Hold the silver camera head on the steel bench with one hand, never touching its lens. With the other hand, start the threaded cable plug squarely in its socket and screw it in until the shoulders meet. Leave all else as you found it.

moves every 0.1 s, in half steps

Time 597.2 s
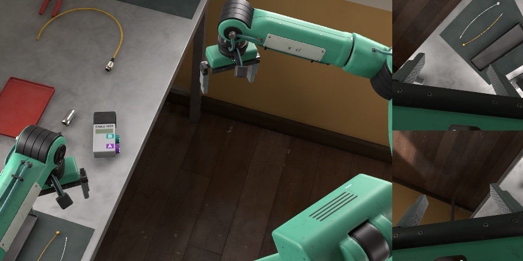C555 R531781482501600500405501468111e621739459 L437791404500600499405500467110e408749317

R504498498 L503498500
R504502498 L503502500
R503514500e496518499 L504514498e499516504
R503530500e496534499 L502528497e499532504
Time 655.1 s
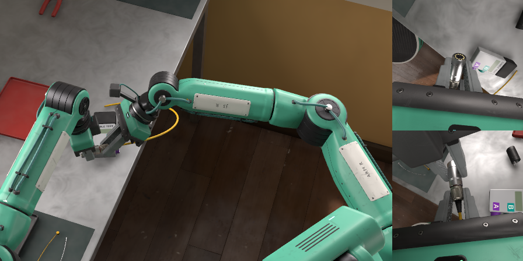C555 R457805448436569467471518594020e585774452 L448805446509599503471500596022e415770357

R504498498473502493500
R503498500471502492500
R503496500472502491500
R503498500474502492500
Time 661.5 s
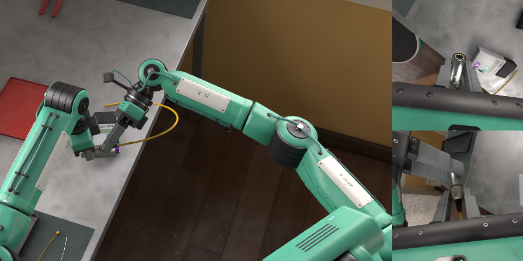C555 R457804447447547429480574564023e569787444 L448805446510599503471500596022e415770357

R503498500492502497500
R504498498503502500500
R505498496510500502500
R504498498514500505500
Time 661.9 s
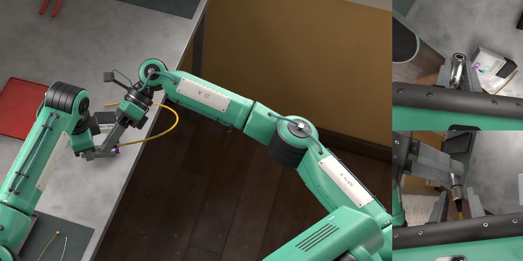C555 R457804448447548430480573565033e570786445 L448806445510599503471500596022e415770357

R504500498515500506500
R503498500517500504500
R503498500518500505500
R503498500544502514500
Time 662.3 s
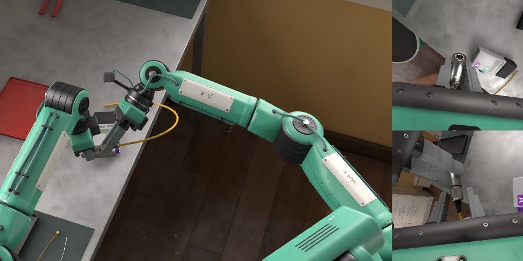C555 R456805448444555438478562575033e573785446 L448806445510599503471500596022e415770357

R503500502579502523500
R503498502599502530500
R502498501601500529500
R502496501594500526500
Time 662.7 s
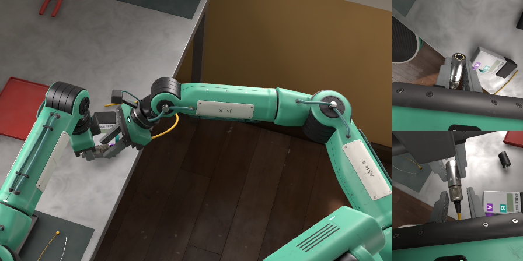C555 R456805449432571479472502596033e587771452 L448805445510599503471500596022e415770357

R500496503585502525500
R500496503576502524500e510390468
R502496501564500520500
R503496500553498515500
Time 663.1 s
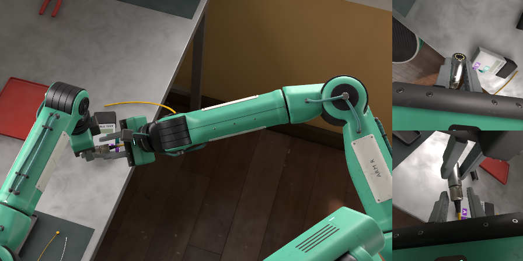C555 R456805450420557520478442578033e590750447 L448805445510599503471500596022e415771357

R503498500549500514500
R503496502549500514500
R503494502555500516500
R502492501556502517500
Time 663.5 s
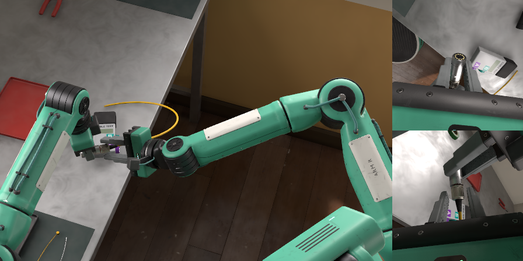C555 R456805450416541535483418555033e591755449 L448806446510599503471500596022e415771357

R500492500537502514500
hold
R503496500
hold
R503498500500500500477
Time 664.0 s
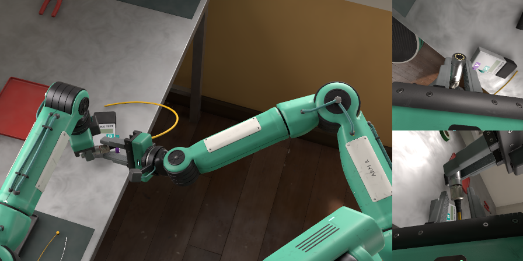C555 R456804450414530542489409541033e590761451 L448806445510599503471500596022e415771357

hold
R502498497497500500500
R502498497483500496500
R502498497465498490500
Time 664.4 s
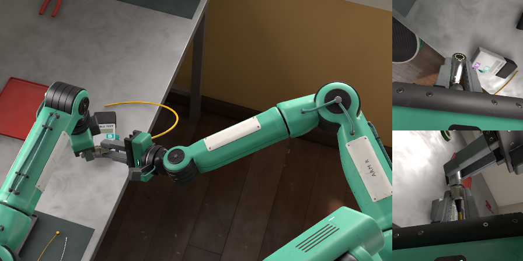C555 R456804450415533540487412545020e590760451 L448806445510599503471500596022e415771357

R503498495455498488500e501450484
R503500495451500486500
R503500495450500485500e495456479
R502500497449500486500e500502500
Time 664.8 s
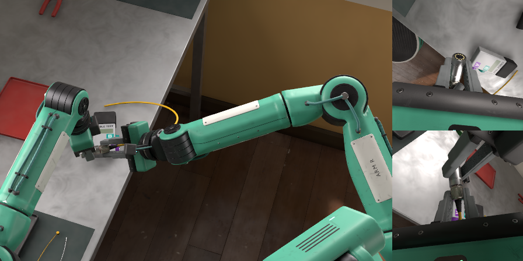C555 R456805450418551527480431570020e590749447 L448805445510599503471500596022e415771357

R502498497449502486500e503556524
R504498498447500485500
R504498498437500483500
R503498495426500480500
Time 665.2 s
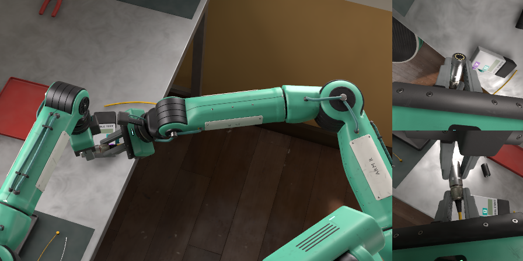C555 R456805449427568498472473592020e590762451 L448805446510599504471499596022e415770357

R503498492418500477500
R503498495417502476500
R503496495417502476500
R503494495417502476500
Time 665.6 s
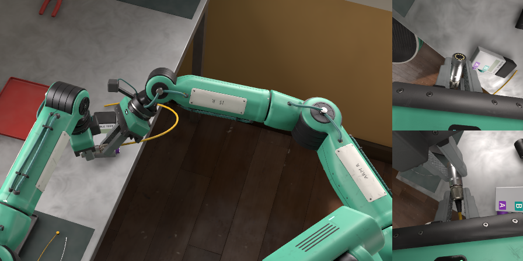C555 R457805448439565455472536589020e581778450 L448805446509599504471499596022e415770357

R503494495426502477500
R502494497438502481513
R504496498459502486500
R504498498480502493500
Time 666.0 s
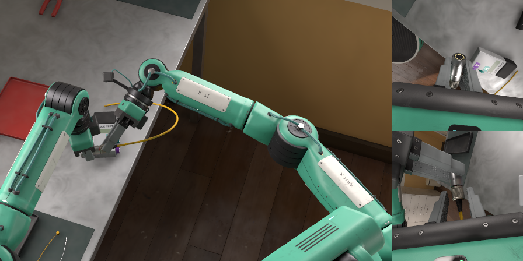C555 R457804448447546428480575563033e569787444 L448806445510599503471500596022e415771357

R504498498506502502500
R504498498530502509500
R503500500559502517500
R502502501583502524500
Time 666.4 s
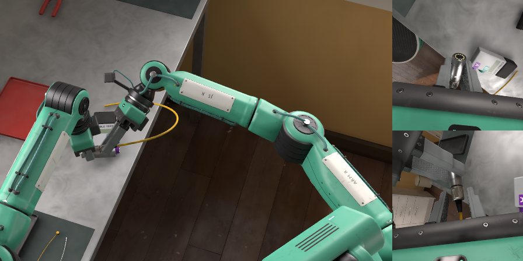C555 R456805448444556439477560577033e575784448 L448806445510599503471500596022e415771357

R502498504599502530500
R502498504603502530500
R503496502597500529500
R502496501587500526500
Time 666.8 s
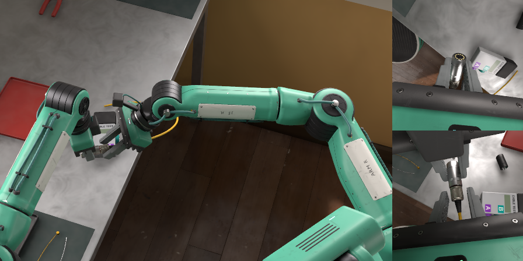C555 R456805449429570488472488595033e589767452 L448805445510599503471500596022e415771357

R500496503579502523500e511394471
R502496501565502519500e494396459
R503496500553500515500
R503498500547498513500
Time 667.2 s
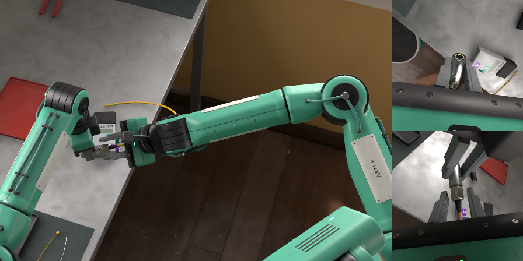C555 R456804449420556521478440577033e590747446 L448805445510599503471500596022e415770357

R502498501547500513500e501554523
R502494504552502517500e504590537
R502492504557502520477
R502492501543500515500
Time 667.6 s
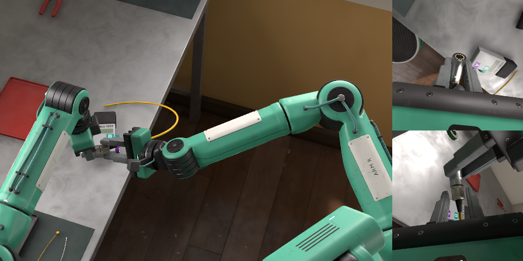C555 R456804450415536538486414549021e591761451 L448806446510599503471500596022e415770357

R501494498520500507500
hold
hold
R501498498488500496500
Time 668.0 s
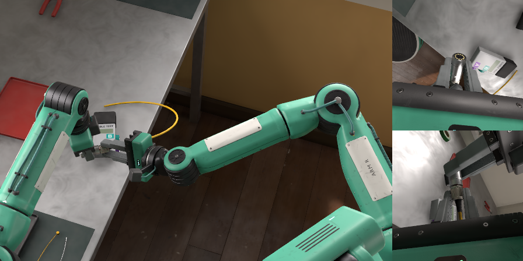C555 R456804450414530541489410541020e591764452 L448805445510599503470500595022e415771357

R501500498471500492500
R502500497456498486500
R504500498447498482500
R502500497442500482500e500474490
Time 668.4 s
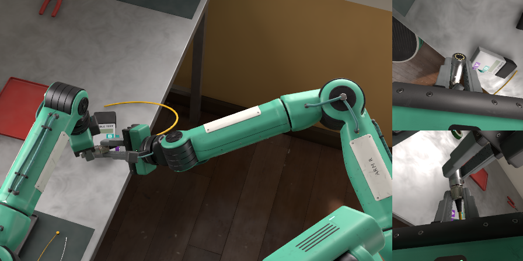C555 R456805450418549529480428566020e591755450 L448806446510599503470500595022e415771357

R502498497441502483500e502534511
R502500497438500484500e498578523
R504500498432500482500
R503500495424500479500
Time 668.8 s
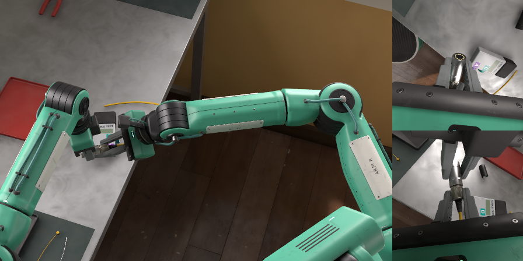C555 R456805449426567501473469591020e591766453 L448805446509599503471500596022e415771357

R502498494418500477500
R502498494417500476500
R503498495417500476500
R503496495417502476500
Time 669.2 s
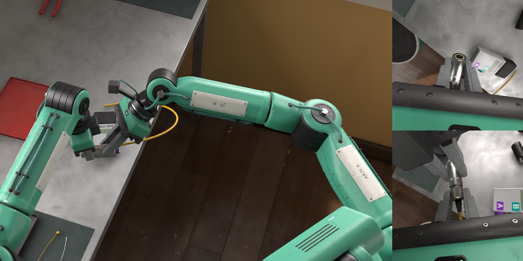C555 R456805448437568463471524593020e581780451 L448805446509600504471499596022e415771357

R503496495421502477500
R502496497435502481500
R502496497454502485513
R504496498474502492500
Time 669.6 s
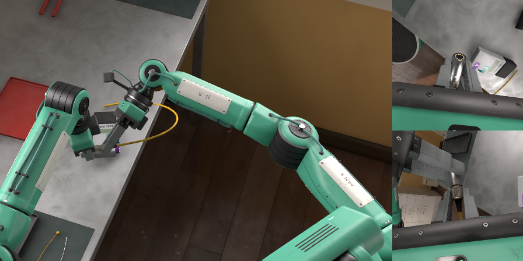C555 R457804447447547429479574564021e569788444 L448805446510599503471500596022e415771357

R504498498497502498500
R504500498523502506500
R503500500549502514500
R503500502576502521500
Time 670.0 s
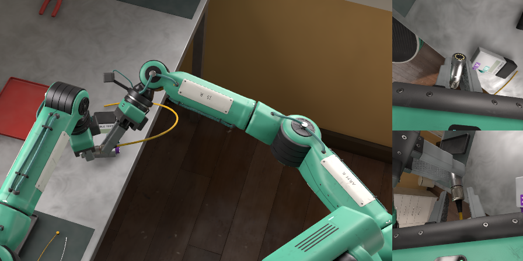C555 R456805448444554437477563574033e573787447 L448806445510599503471500596022e415771357

R502500504595502527500
R502498504603502530500
R502498504600502531500
R500496503597502529500
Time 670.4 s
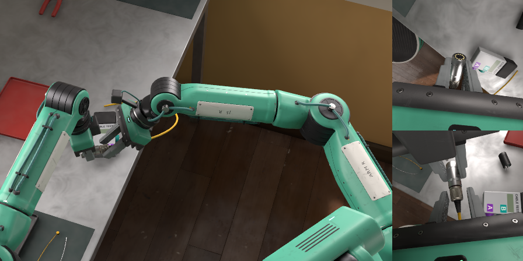C555 R456805449430570485472493596033e588772453 L448805445510599503471500596022e415771357

R502496501591502527500e523396484
R503494500577500522500
R503496500565498519500
R502498501559500517500
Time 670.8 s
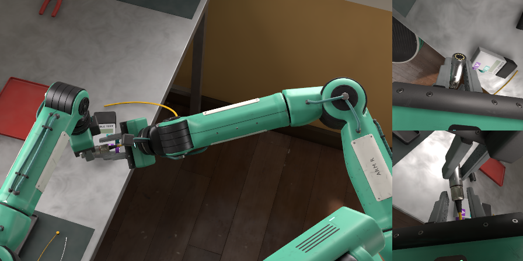C555 R456805449419555523478437574033e591755450 L448805445510599503471500596022e415771357

R502496504558500518500
R502492504560500520500
R502492501546500515500e493544510
R501494498523502509500e493520503
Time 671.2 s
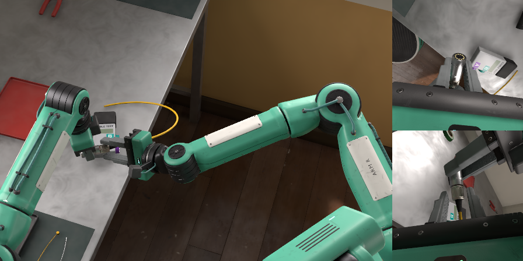C555 R456804450414532540487411544033e591764452 L448806446510599503471500596022e415771357

hold
hold
R503496500500500500477
hold
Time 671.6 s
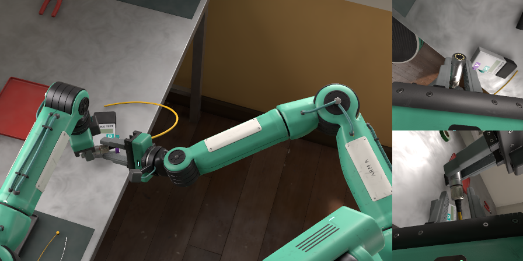C555 R456804450414529542489409541025e591765452 L448806445510599503471500596022e415771357

R501496498496500499500
R501498498482498495500
R501500498466498489500
R502500497454500485500
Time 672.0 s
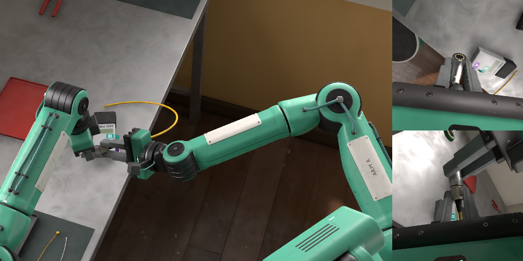C555 R456804450415538537485416553020e591761451 L448806446510599503470500595022e415771357

R502500497445500484500
R502500497441500483500e501494498
R502498497437500483500e499558519
R503500500432500482500e491588523
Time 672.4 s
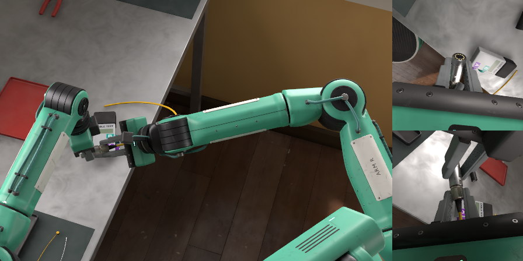C555 R456805449422561515476449582020e592760451 L448805445510599504470499596022e415771357

R504500498428500481500
R502498494423500478500
R502498494418500477500
R502498494417500476500
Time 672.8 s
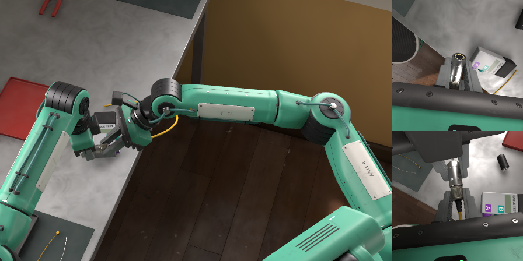C555 R456805449432571481471498596020e586776452 L448805446509599504471499596022e415770357

R503498495417502476500
R503496495417502476500
R502496497426502477500
R502496497439502482513
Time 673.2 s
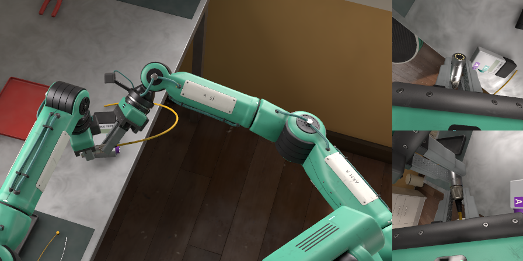C555 R456805448445554436477563574020e573787446 L448805446509600503471499596022e415770357

R502496497462502488500
R504498498483502493500
R504500498509502501500
R503500500532500510500
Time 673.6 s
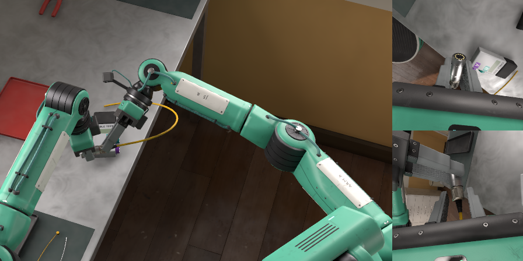C555 R456804447447547429481575564033e569789444 L448806445510599503471500596022e415771357

R504500501561500518500
R503500502585502525500
R503498502599502530500
R502496504603502530500
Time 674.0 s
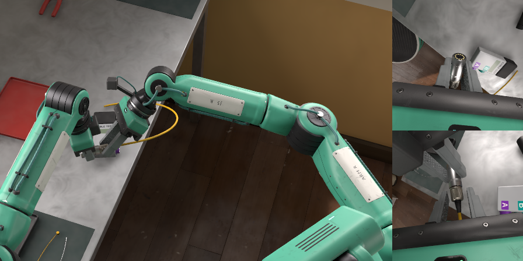C555 R456805448439566457473534590033e583780451 L448806445510599503471500596022e415771357

R500498503599502530500
R500496503595502527500
R500496503587500526500e517404483
R502496501573500521500
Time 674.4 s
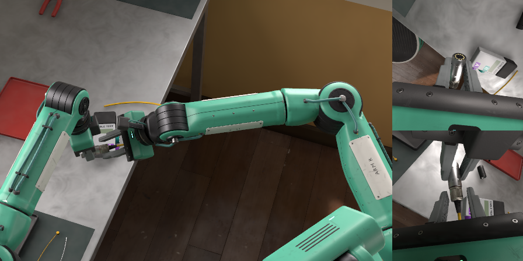C555 R456805449424565508475460588033e591760451 L448806445510599503471500596022e415771357

R503498500562500519500
R502496501560500520500
R502494504561500518500
R502492501556502517477
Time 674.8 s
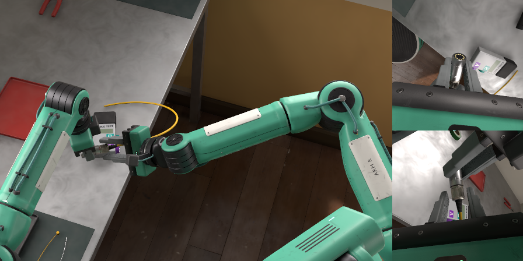C555 R456805450416540535484418555033e591761452 L448806446510599503471500596022e415771357

R501492498534502511500
R501494498511500505500
hold
R503496500497500500500
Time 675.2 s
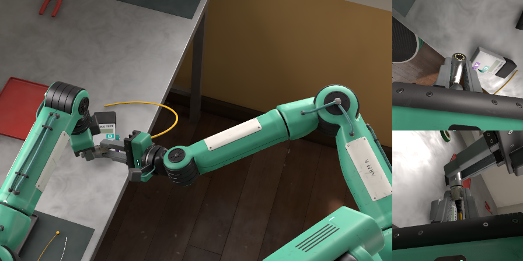C555 R456804450414530541488410542020e591766453 L448805445510599503470500596022e415771357

R503498500482500495500e499480494
R503500500464500489500
R502500497451500486500
R504500498444500483500e502464490
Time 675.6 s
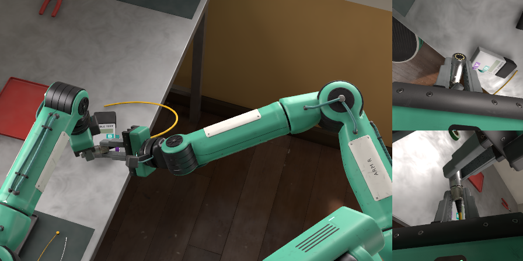C555 R456804450417545532482423561020e591759451 L448806445510599503470500596022e415771357

R504498498437500483500e500508503
R501498498435502481500e495568518
R503500500430502481500
R504500498424500479500
